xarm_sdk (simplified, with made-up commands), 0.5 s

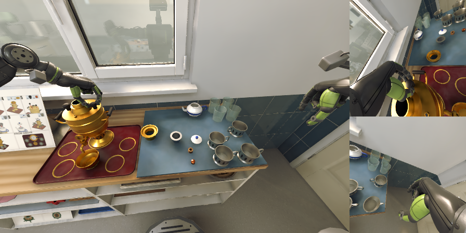R 341 -441 303, -1 -1 -100, 88 -48 0, 38, tips 15 10 124, 15 84 125, 6 43 74, -10 40 66, -22 39 60. L 554 299 243, 0 1 -100, -62 79 1, 20, tips 16 -29 124, 24 -64 125, 6 -64 125, -10 -41 57, -22 -42 51. Base. Head -6 42. Camera 104 -9 544, 74 -7 -67, -10 -100 0
right.set_servo_cartesian([340.9, -441.1, 302.7, -179.8, 0.6, 61.1])
right.set_gripper_position(336)
right.move_thumb(15.5, 10.4, 124.0)
right.move_index(15.2, 83.5, 125.2)
right.move_middle(6.3, 43.2, 74.4)
right.move_ring(-9.9, 40.4, 66.1)
right.move_little(-21.6, 39.3, 59.8)
left.set_servo_cartesian([553.6, 299.4, 243.4, 179.6, 0.5, -142.0])
left.set_gripper_position(179)
left.move_thumb(15.6, -28.9, 124.4)
left.move_index(23.8, -63.7, 125.2)
left.move_middle(6.3, -64.5, 125.3)
left.move_ring(-9.7, -41.1, 56.6)
left.move_little(-21.7, -42.0, 51.1)
base.move(0.0, 0.0, 0.0)
head.move(-5.7, 42.1)

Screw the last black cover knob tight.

right.set_servo_cartesian([340.8, -440.9, 302.8, -179.8, 0.6, 61.1])
right.set_gripper_position(338)
right.move_thumb(15.4, 10.5, 124.0)
right.move_index(15.4, 83.2, 125.2)
right.move_middle(6.4, 43.2, 74.6)
right.move_ring(-9.9, 40.5, 65.6)
right.move_little(-21.4, 39.3, 59.9)
left.set_servo_cartesian([553.6, 299.8, 243.5, 179.4, 0.5, -109.4])
left.set_gripper_position(238)
left.move_thumb(15.5, -26.3, 124.3)
left.move_index(23.8, -67.7, 125.1)
left.move_middle(6.3, -68.4, 125.1)
left.move_ring(-9.7, -40.1, 60.1)
left.move_little(-21.7, -40.5, 54.1)
base.move(0.0, 0.1, 0.0)
